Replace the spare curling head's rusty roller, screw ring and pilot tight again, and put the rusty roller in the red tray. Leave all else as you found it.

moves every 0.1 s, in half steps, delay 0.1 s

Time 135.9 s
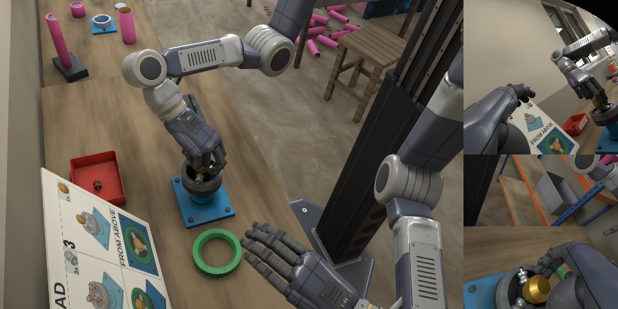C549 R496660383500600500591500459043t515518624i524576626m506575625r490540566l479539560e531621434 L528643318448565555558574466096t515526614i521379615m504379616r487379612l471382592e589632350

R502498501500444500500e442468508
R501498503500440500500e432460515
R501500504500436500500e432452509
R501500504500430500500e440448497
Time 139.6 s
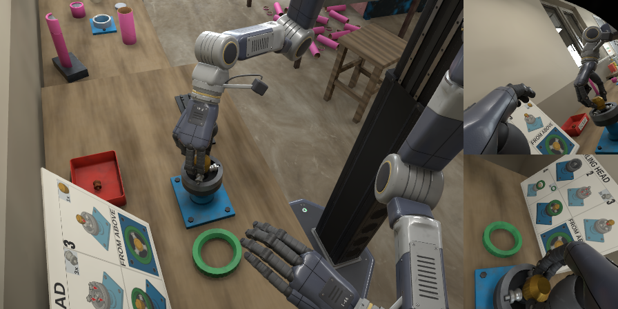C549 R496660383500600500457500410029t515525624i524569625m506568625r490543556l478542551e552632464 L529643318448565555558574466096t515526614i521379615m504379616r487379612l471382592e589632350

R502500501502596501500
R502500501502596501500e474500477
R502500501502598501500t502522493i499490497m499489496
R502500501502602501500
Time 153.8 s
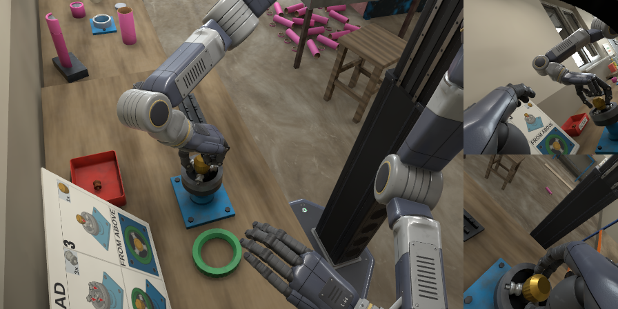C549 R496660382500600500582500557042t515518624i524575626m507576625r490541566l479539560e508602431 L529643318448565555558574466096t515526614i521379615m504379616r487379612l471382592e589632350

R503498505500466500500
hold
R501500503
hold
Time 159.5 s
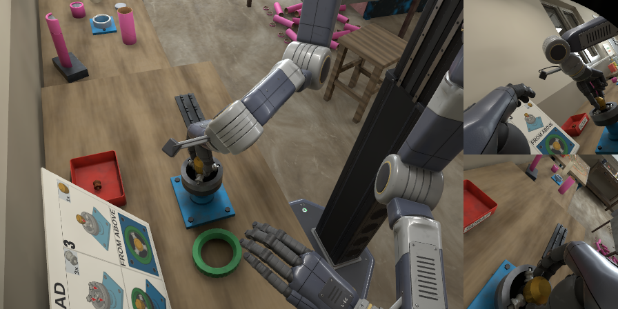C549 R495660383500600500457500590037t514519624i523571625m506571626r490543556l478542551e551621421 L528643318448565555558574466096t515526614i521379615m504379616r487379612l471382592e589632350

R504500501498416499500t501499500i501503500r500496505l500499503
R503500503500400500500r500499506l501499506
R503500503500396500500r500500505l500500504
R504500501500394500500r500500503l500500503
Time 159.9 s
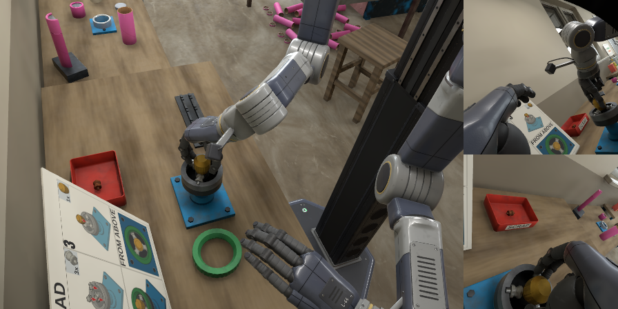C549 R496661383500600500412500547043t515518624i524575625m506576626r490540562l478540556e554628435 L529643318448565555558574466096t515526614i521379615m504379616r487379612l471382592e589632350

R502498501500394500500r500500502l500500502
R501498503500396500500r500500502
R501500503498400499500
R501500503498404499500
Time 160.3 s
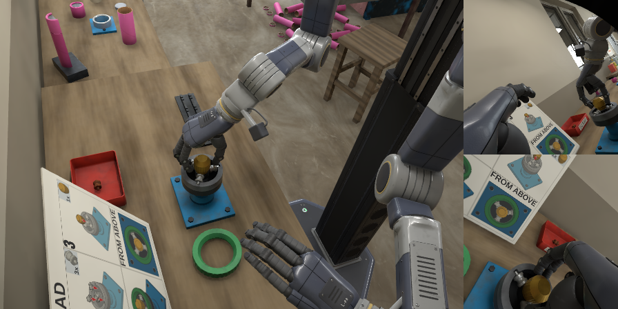C549 R496661383500600501405501470043t515518624i524575625m506576626r490540565l478540559e560632453 L529643318448565555558574466096t515526614i521379615m504379616r487379612l471382592e588632350

R501500503498406499500r500500501l501499501
R499500502498406499500
R499498502498406499500
R500498500498406499500
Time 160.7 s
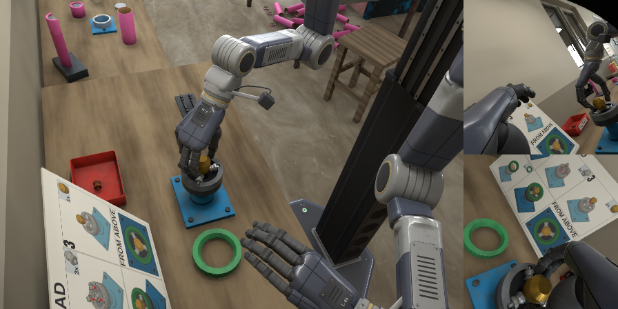C549 R496661383500600501447501415043t515518624i524575625m506576626r490540566l479539560e561633457 L529643318448565555558574466096t515526614i521379615m504379616r487379612l471382592e589632350

R500500500498402499500
R499500502500396500500e436486438
R499498502500394500500
R502498501501392498500
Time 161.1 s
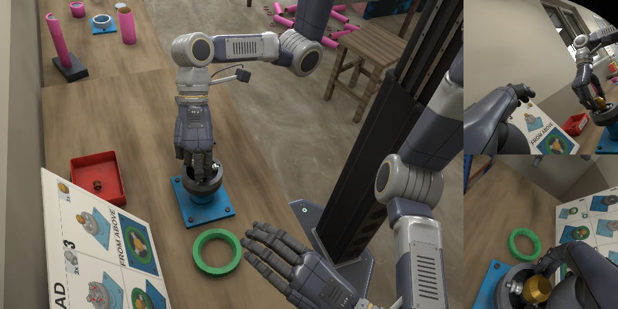C549 R496661383499600500519501402043t515518624i524575625m506576626r490540566l479539560e552631447 L529643318448565555558574466096t515526614i521379615m504379616r487379612l471382592e589632350

R501498503501392498500
R501498503501394498500
R501498503500408500500
R501498503500428500500
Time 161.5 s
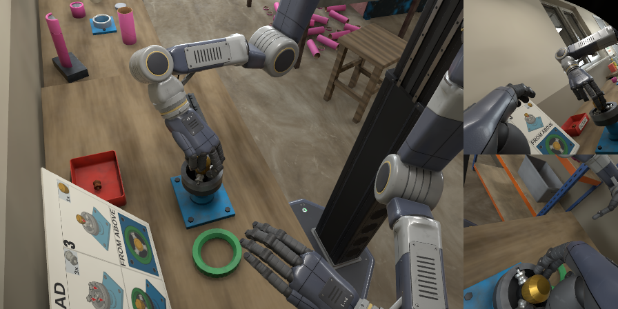C549 R496661382500600500583500445043t515518624i524575625m506576626r490540566l479539560e534624437 L529643318448565555558574466096t515526614i521379615m504379616r487379612l471382592e589632350

R501498503500438500500
R501498503500440500500e455470489
R502498501500438500500e441464506
R501498503500436500500e435458510
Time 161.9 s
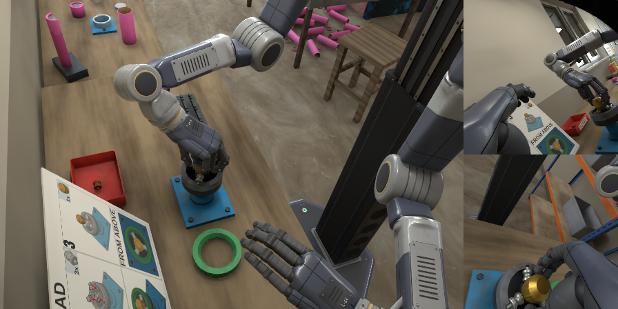C549 R496660382500600500599500490043t515518624i524575625m506576626r490540566l479539560e525617432 L529643318448565555558574466096t515526614i521379615m504379616r487379612l471382592e589632350

R501500504500434500500e441452501
R501500504500424500500e445444488
R501500503500414500500e453438478
R503498503500418500500e466448476
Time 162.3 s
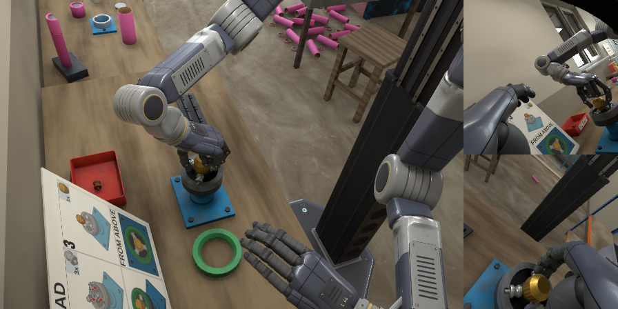C549 R496661382499600500590501544043t515518624i524575625m506576626r490540566l479539560e512607433 L529643318448565555558574466096t515526614i521379615m504379616r487379612l471382592e589632350

R503498503501430498500e480462478
R503500503501456498500
R501500503500482500500
hold
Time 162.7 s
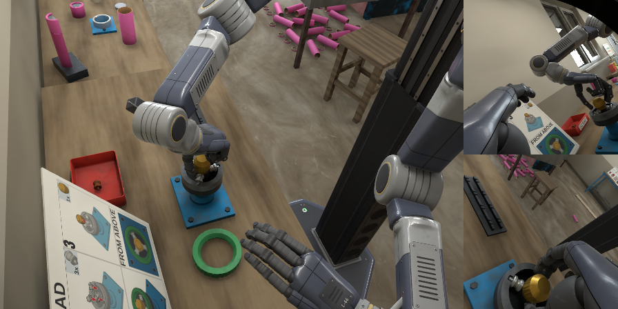C549 R496661382500600500564500577043t515518624i524575625m506576626r490540566l479539560e507599429 L529643318448565555558574466096t515526614i521379615m504379616r487379612l471382592e589632350

R501498503
Rt500502500i500498500m500498500
Rt500510500i500490500m500489500
Rt500512500i500488500m500487500e494490500
Rt500509500i500495500m500495500
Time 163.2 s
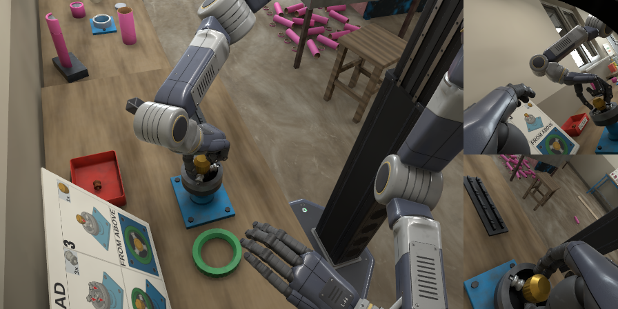C549 R496661382500600500563500578038t515520624i524572625m506573626r490540566l479539560e507599429 L529643318448565555558574466096t515526614i521379615m504379616r487379612l471382592e589632350

Rt501511497i499496498m500497497r500500499l500500499
R499500502500502500500t503525491i498489496m499490494r500500497l500500497e496490501
R501500503500504500500t503530489i497485495m499486493e491486501
R501498504500518500500t503526491m499486495r500500497l501500497e489490507
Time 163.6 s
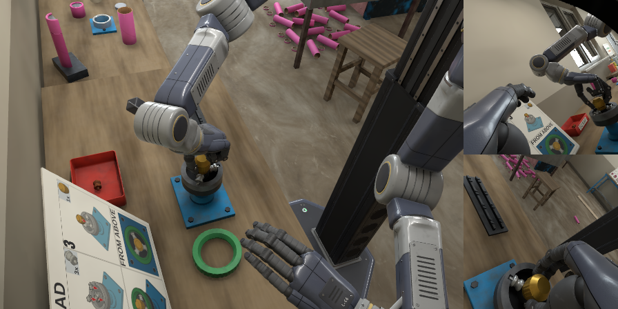C549 R496661382500600500564500577030t515525624i524570625m506569625r490540565l479539559e506597429 L529643318448565555558574466096t515526614i521379615m504379616r487379612l471382592e589632350

R501496504500538500500i498484496r500500497l501501497
R503498505500564500500r500500497
R503498503498586499500t504527491m500486495r500500497l500500498
R501498503498600499500r500500497l500500498e501534566
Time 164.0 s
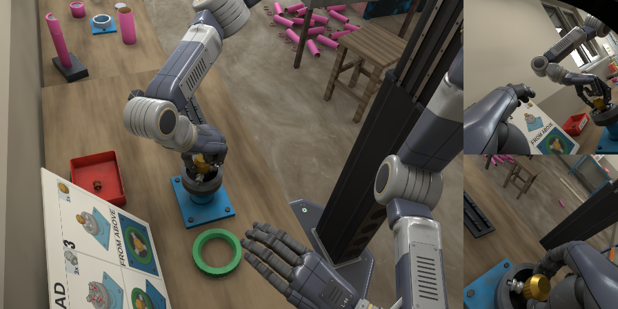C549 R496661383500600501583500556029t514525624i524569625m505568625r490540561l479540555e504598432 L529643318448565555558574466096t515526614i521379615m504379616r487379612l471382592e589632350

R501498503500604500500t504527491i498486496l500500498
R501498503500604500500t504528491i498485496r500501497l500501498
R503498503499604502500t504530490i497484495m500486495
R503498503499604502500t504527492i498485496m500487496l500501499
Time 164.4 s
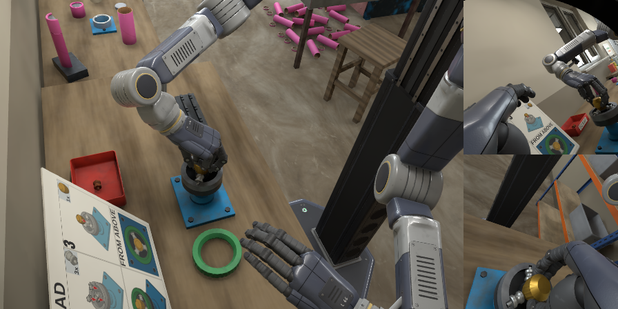C549 R496661383500600500599500484029t514525624i524569625m506568625r491540558l479540553e507607448 L529643318448565555558574466096t515526614i521379615m504379616r487379612l471382592e589632350

R504498501500604500500t504530490i497484496m500486495r499501499l500501499
R502498501498604499500t505533487i498482494m500484493
R502498501498602499500t506537484i497480493m500482492r499502499l500501499
R502498501500602500500t506538484
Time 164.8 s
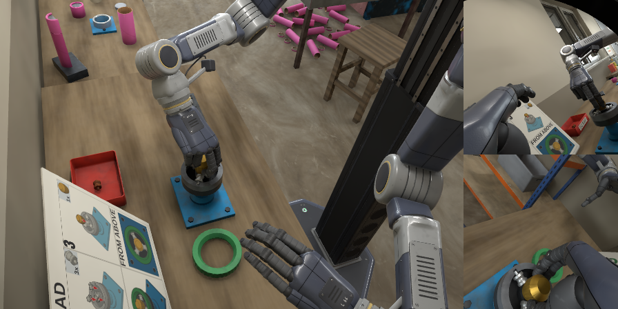C549 R496661383500600500558500419028t514525624i524568625m506568625r490541557l478541551e522621462 L529643318448565555558574466096t515526614i521379615m504379616r487379612l471382592e589632350

R502498501500604500500
R504498501500604500500
R504498499502604501500t505536485i497481494m498483493
R503498499502602501500t505535486i497482494
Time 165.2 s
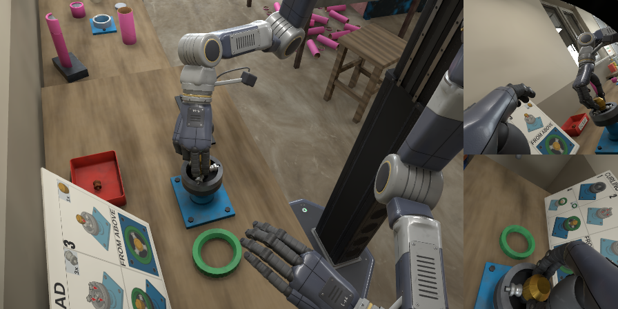C549 R496661383500600500484500401028t514525624i524568625m507568625r490542556l478542551e546631464 L529643318448565555558574466096t515526614i521379615m504379616r487379612l471382592e589632350

R503498499499598502500t505534487m499484494
R502498501499598502500e520502486
R502500501502598501500t505533487i498483494m500485494
R503500499502600501500t505532488i498483495e454496468
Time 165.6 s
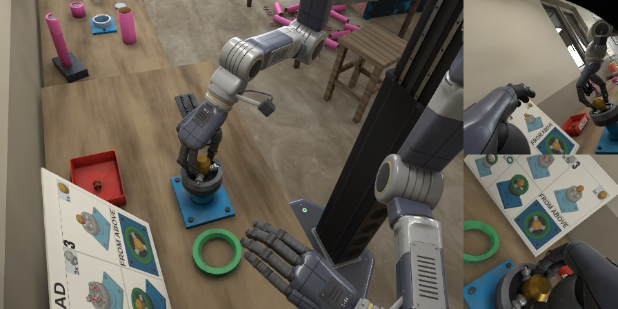C549 R496661383500600499421500439028t515525624i524568625m506568625r490543556l478542551e558633462 L529643318448565555558574466096t515526614i521379615m504379616r487379612l471382592e589632350

R503500499502602501500m499485494
R500498500502598501500
R500498500502586501500
R500498500502572501500
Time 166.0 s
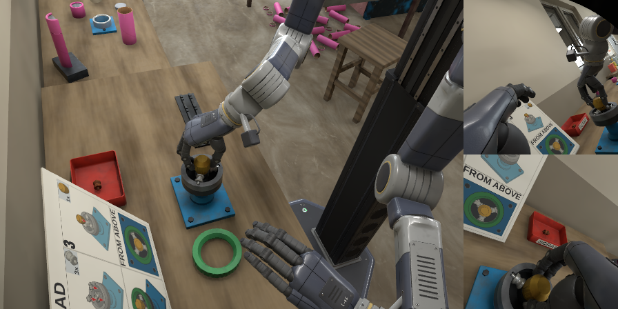C549 R496661383500600499400500509028t514525624i524568625m506568625r490543556l478542551e546631453 L529643318448565555558574466096t515526614i521379615m504379616r487379612l471382592e588632350

R501498503500560500500
R501498503501550498500
R501498504503542499500t512531489i497485495
R503498505503528499500
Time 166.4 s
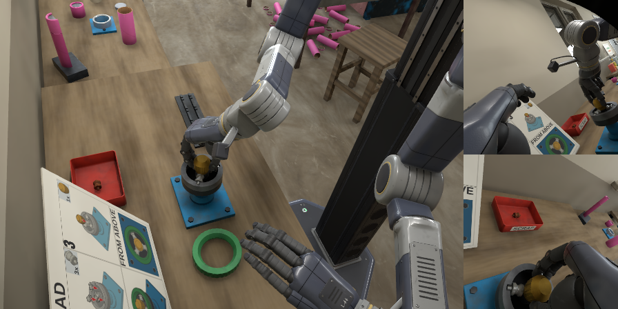C549 R496661382499600499415500552028t509525624i524567625m506569625r490543556l478542551e539627443 L529643318448565555558574466096t515526614i521379615m504379616r487379612l471382592e589632350

R503498503501514498500
Rt515531489
hold
hold
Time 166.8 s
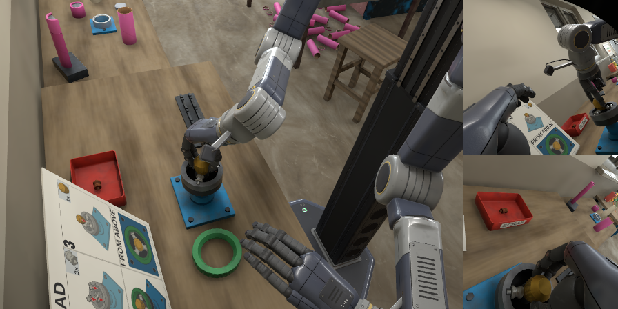C549 R496661382500600500422500563027t508525624i525567625m505569625r490543556l478542551e538626439 L529643318448565555558574466096t515526614i521379615m504379616r487379612l471382592e589632350

R501498503t508516496i498492498m500492497 Lt500498501i500503501m500501500r500502502l500502502
Rt499500500i500499500m500500501 Lt500494503i500505502m500502500
Rt499499500i500501500m500502500 Lt500498501i500502501m500501500
Rt500498500i500503500m500503500 Lt500496503i500503502m500501501
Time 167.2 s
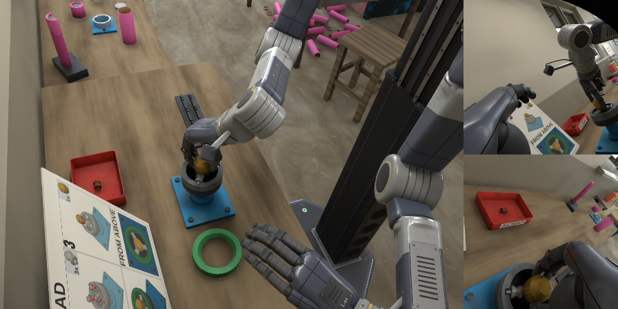C549 R496661383500600500422500563030t508524624i525568625m505569626r490543556l478542551e538626439 L529643318448565555558574466096t515523616i521383616m504380616r487380614l471384593e589632350

R501498503t501497500i500504500m500504500 Lt500493503i500504502m500502501
Rt503492500i499508500m500508500r500499502l500499501 Lt500490504i500506502m500503501
Rt505487500i499512500m500511500r501497503l501497503 Lt500504498i500497499m500500501
Rt505490500i499509500m501508499r500498506l500499504 Li500495498
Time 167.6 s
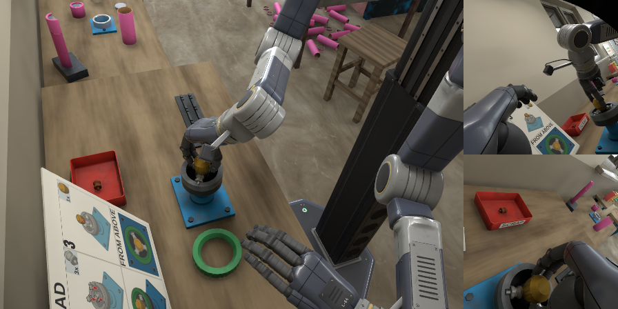C549 R496661383500600500422500563041t509519624i525574625m505576626r490542557l478541551e538626439 L529643318448565555558574466096t515516619i521387618m504382617r487381614l471384594e589632350

Rt504495501r500499504l500499503
Rr500500503l500499506
Rr500500502
Rt501501500r500500502
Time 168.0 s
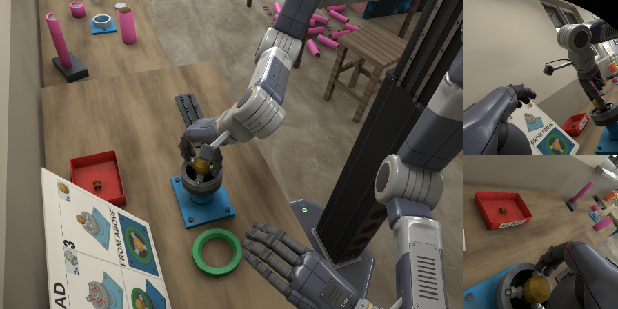C549 R496661383500600500422500563055t514511625i524581625m506582625r490540562l478539557e538626439 L529643318448565555558574466096t515524616i521382616m504381618r487381614l471384594e589632350

Rr500500502
Rr500500502
Rr500500502
Rr500500502
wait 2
R501496503500490500500
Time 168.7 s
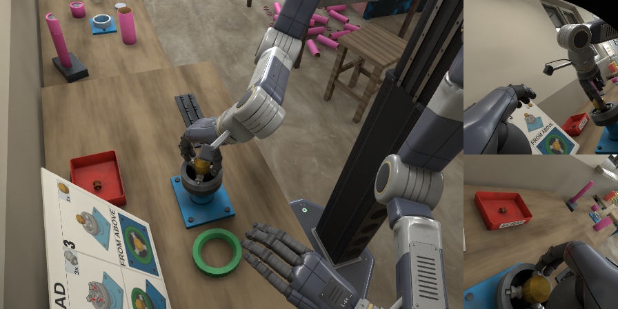C549 R496661383500600500422500563054t515512625i524581625m506582625r490540566l478539559e538626439 L529643318448565555558574466096t515524616i521381616m504381618r487381614l471384594e589632350

R501494503500474500500
R501492503500456500500
R501488503499440502500
R503484503498426499500
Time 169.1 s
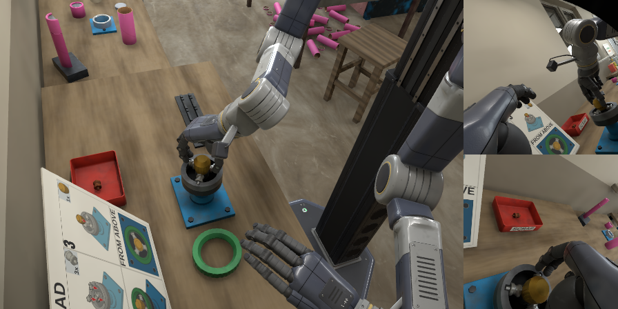C549 R496659382500600500409500542054t515512625i524581625m506582625r490540566l478539559e539628443 L529643318448565555558574466096t515524616i521381616m504381618r487381614l471384594e589632350

R503482503500418500500
R501482503499414502500
R501482503499414502500
R501480503500414500500
